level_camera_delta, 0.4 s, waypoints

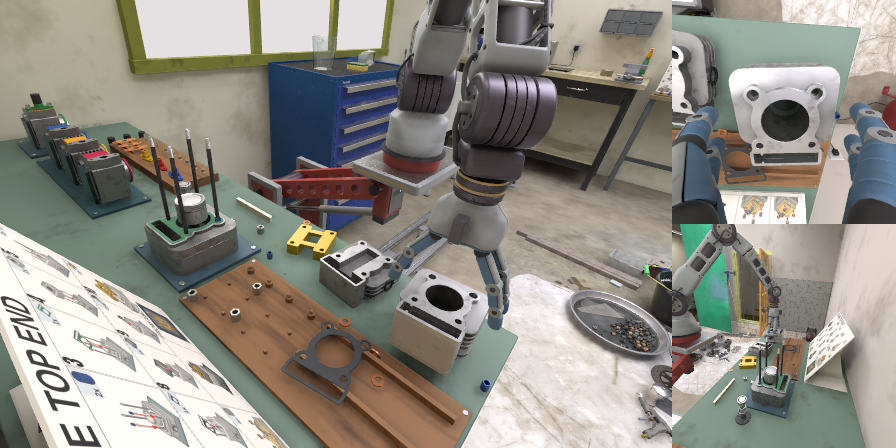R 184 334 377, -2 100 -3, 81 0 -59, 126, tips 18 -74 147, 18 74 147, -18 74 147, -18 -74 147. Camera 445, 4 53 85, 100 -7 0

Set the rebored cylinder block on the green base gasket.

R501528500501500499500t500504500i500496500m500497500r500504500
